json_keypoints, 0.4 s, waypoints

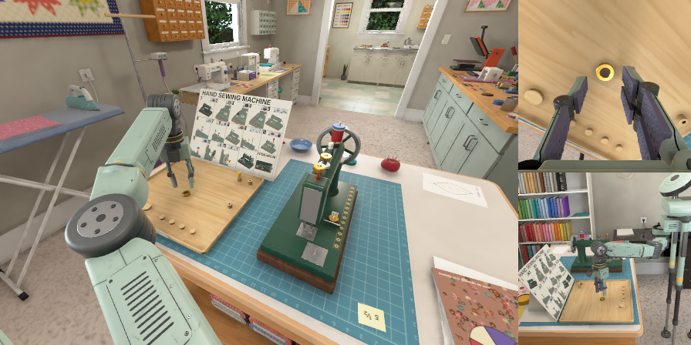R 614 538 67, 0 0 -100, 64 -77 0, 42. Base. Head 29 34. Camera 234 42 494, 72 39 -57, 48 -88 0
{"arm": {"points": [614.0, 538.0, 187.3, 593.9, 561.6, 67.3, 633.4, 514.1, 67.2]}, "base": [0.0, 0.0, 0.000], "head": [0.500, 0.602]}

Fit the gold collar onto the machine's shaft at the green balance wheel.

{"arm": {"points": [616.0, 537.7, 147.7, 595.9, 561.5, 27.7, 635.4, 514.0, 27.6]}, "base": [0.1, -0.1, 0.000]}
